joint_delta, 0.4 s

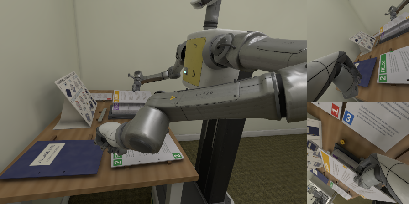R joints -16 61 6 79 -61 88 -115, 385 -464 869, 10 99 4, 11 3 -99, 0, tips 19 51 132, 25 66 134, 8 65 134, -11 46 60. L joints 15 88 -40 126 104 -14 -35, 508 324 872, 23 -29 -93, -57 73 -37, 0, tips 22 -47 87, 19 -51 134, 6 -47 80, -11 -43 72. Torso joints 708. Base. Camera 458 752 1180, -18 -93 -31, -98 17 6

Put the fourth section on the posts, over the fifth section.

R488492500558500476545500t503531481i497482492m498486493r500500500 Lt500500499i500499500m500501501r500500500 B500500500
